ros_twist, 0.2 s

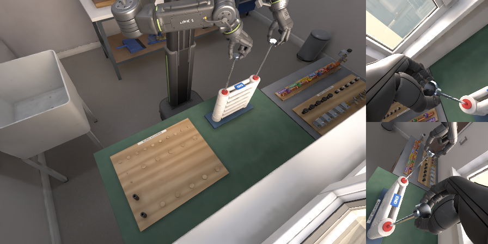R 494 -104 1218, 1 0 -100, 30 95 0, 23, tips 12 19 104, 20 55 105, 5 55 105, -9 36 47, -18 35 43. L 498 96 1217, -1 2 -100, -99 -14 1, 22, tips 14 -18 104, 21 -54 105, 4 -53 105, -9 -36 47, -18 -35 43. Base. Camera 885 -583 1642, -46 29 -84, 51 86 2

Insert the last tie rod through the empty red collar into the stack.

right_twist: {linear: {x: 0.007, y: -0.005, z: -0.189}, angular: {x: 0.00, y: 0.00, z: 0.68}}
right_gripper: {position: 0.008}
right_thumb: {thumb_x: 0.000, thumb_y: 0.000, thumb_z: 0.000}
right_index: {index_x: 0.000, index_y: 0.000, index_z: 0.000}
right_middle: {middle_x: 0.000, middle_y: 0.000, middle_z: 0.000}
right_ring: {ring_x: 0.000, ring_y: 0.000, ring_z: 0.000}
right_little: {little_x: 0.000, little_y: 0.000, little_z: 0.000}
left_twist: {linear: {x: 0.008, y: -0.003, z: -0.184}, angular: {x: 0.00, y: 0.00, z: -0.04}}
left_gripper: {position: 0.008}
left_thumb: {thumb_x: -0.008, thumb_y: -0.001, thumb_z: 0.004}
left_index: {index_x: 0.000, index_y: 0.000, index_z: 0.000}
left_middle: {middle_x: 0.005, middle_y: 0.001, middle_z: 0.003}
left_ring: {ring_x: 0.000, ring_y: 0.000, ring_z: 0.000}
left_little: {little_x: 0.000, little_y: 0.000, little_z: 0.000}
cmd_vel: {linear: {x: 0.000, y: 0.000}, angular: {z: 0.00}}
